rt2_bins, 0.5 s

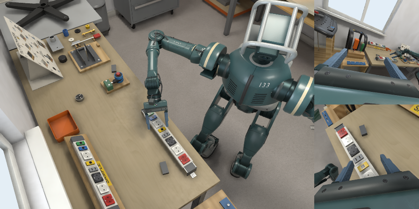R 424 -293 846, 50 46 -73, 68 -74 -1, 78. L 351 438 1037, 71 -70 -7, -69 -71 15, 110. Base. Camera 993 107 1893, -51 -36 -78, -56 83 -2

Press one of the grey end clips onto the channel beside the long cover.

0 155 155 132 122 136 55 73 128 128 128 128 128 128 0 128 128 128
